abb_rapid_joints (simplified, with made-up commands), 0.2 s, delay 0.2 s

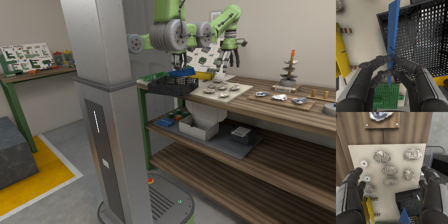R joints -2 -12 86 36 125 142 -53, 519 -178 949, 0 0 -100, -100 0 0, 126, tips 18 -74 147, 18 74 147, -18 74 147, -18 -74 147. L joints -12 -25 83 53 57 -144 68, 465 118 922, 1 0 -100, -100 1 -1, 0, tips 19 7 145, 18 -6 145, -18 -5 144, -18 4 145. Torso joints 721. Base. Camera -483 -705 1180, 65 65 -40, 69 -72 -6
T_ROB_R: MoveAbsJ [-2.5,-11.6,85.9,35.5,125.0,141.7,-52.7], v10, fine, tool0;
T_ROB_R: g_MoveTo 126.1;
T_ROB_R: Set_thumb [18.4,-73.8,146.7];
T_ROB_R: Set_index [18.4,73.7,146.7];
T_ROB_R: Set_middle [-18.4,73.7,146.7];
T_ROB_R: Set_ring [-18.4,-73.7,146.7];
T_ROB_L: MoveAbsJ [-11.7,-24.7,83.0,53.1,56.9,-144.0,68.3], v10, fine, tool0;
T_ROB_L: g_MoveTo 0.0;
T_ROB_L: Set_thumb [18.5,7.1,145.2];
T_ROB_L: Set_index [18.4,-6.2,145.1];
T_ROB_L: Set_middle [-18.4,-5.5,144.4];
T_ROB_L: Set_ring [-18.4,3.7,144.6];
Set_torso [721.2];
Set_base [0.0,0.0,0.0];

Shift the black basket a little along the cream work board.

T_ROB_R: MoveAbsJ [-2.5,-11.8,86.0,35.6,125.0,141.7,-52.7], v10, fine, tool0;
T_ROB_L: MoveAbsJ [-12.0,-26.5,84.5,52.8,57.4,-144.3,70.5], v40, fine, tool0;
T_ROB_L: Set_thumb [18.4,-18.7,128.4];
T_ROB_L: Set_index [18.4,30.2,118.5];
T_ROB_L: Set_middle [-18.4,28.9,119.5];
T_ROB_L: Set_ring [-18.4,-31.1,118.7];
Set_base [-0.1,-0.1,0.0];
